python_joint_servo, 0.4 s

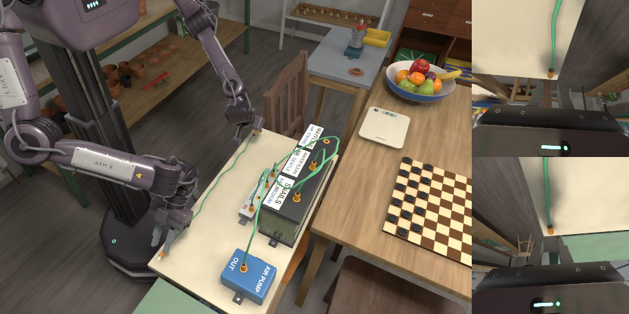R joints 20 23 -45 67 -53 -93 -2, 420 -285 48, 0 -64 -77, 100 0 0, 28. L joints 17 24 -48 72 -21 -94 -29, 422 279 46, -1 64 -77, -100 -1 0, 28. Torso joints 929. Base. Camera 807 -545 835, -34 60 -73, 87 49 -1
right.servo_j([0.350, 0.395, -0.784, 1.175, -0.924, -1.618, -0.037])
right.gripper.move(0.028)
left.servo_j([0.290, 0.424, -0.841, 1.262, -0.367, -1.636, -0.506])
left.gripper.move(0.028)
torso.move(0.929)
base.move(0.000, 0.000, 0.000)

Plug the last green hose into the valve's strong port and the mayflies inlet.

right.servo_j([0.414, 0.383, -0.916, 1.062, -0.844, -1.515, -0.034])
left.servo_j([0.329, 0.397, -0.910, 1.156, -0.347, -1.564, -0.490])
